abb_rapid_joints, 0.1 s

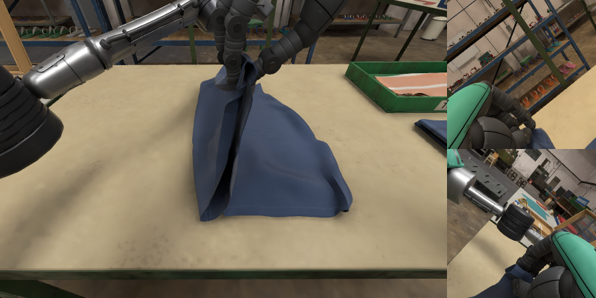R joints 101 46 -44 113 123 -73 -20, 422 -26 229, -3 39 -92, -4 92 39, 0, tips 17 45 121, 22 60 126, 3 57 125, -13 53 122, -28 54 109. L joints 113 9 -78 54 46 -47 46, 823 -31 135, 46 -14 -88, -86 18 -48, 0, tips 17 -47 122, 26 -55 126, 4 -52 125, -12 -48 122, -27 -50 109. Torso joints 97. Base. Head 0 24. Camera 241 -3 302, 72 0 -69, 0 -100 0
T_ROB_R: MoveAbsJ [100.8,45.9,-43.8,112.6,123.3,-73.0,-19.9], vmax, fine, tool0;
T_ROB_R: g_MoveTo 0.0;
T_ROB_R: Set_thumb [16.7,45.3,121.5];
T_ROB_R: Set_index [21.6,59.7,125.8];
T_ROB_R: Set_middle [3.4,56.9,124.7];
T_ROB_R: Set_ring [-12.6,52.7,121.7];
T_ROB_R: Set_little [-27.8,54.4,109.0];
T_ROB_L: MoveAbsJ [112.7,9.2,-78.1,54.1,45.7,-46.8,45.9], vmax, fine, tool0;
T_ROB_L: g_MoveTo 0.0;
T_ROB_L: Set_thumb [17.1,-46.6,122.1];
T_ROB_L: Set_index [26.3,-55.5,126.1];
T_ROB_L: Set_middle [3.6,-52.1,124.7];
T_ROB_L: Set_ring [-12.2,-48.2,121.9];
T_ROB_L: Set_little [-27.5,-49.5,109.1];
Set_torso [97.2];
Set_base [0.0,0.0,0.0];
Set_head [0.0,24.1];

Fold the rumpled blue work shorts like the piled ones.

T_ROB_R: MoveAbsJ [101.2,45.3,-44.2,112.5,122.9,-73.0,-19.4], vmax, fine, tool0;
T_ROB_R: Set_thumb [18.6,67.2,110.4];
T_ROB_R: Set_index [19.6,41.6,118.2];
T_ROB_R: Set_middle [4.7,49.4,120.9];
T_ROB_R: Set_ring [-12.6,52.4,121.6];
T_ROB_L: MoveAbsJ [112.6,9.8,-78.0,54.7,45.8,-46.8,46.0], vmax, fine, tool0;
T_ROB_L: Set_thumb [19.2,-70.8,108.9];
T_ROB_L: Set_index [19.6,-36.3,117.5];
T_ROB_L: Set_middle [4.4,-45.0,121.0];
T_ROB_L: Set_ring [-12.2,-48.1,121.9];
T_ROB_L: Set_little [-27.4,-49.5,109.1];
Set_base [2.1,-26.2,0.0];
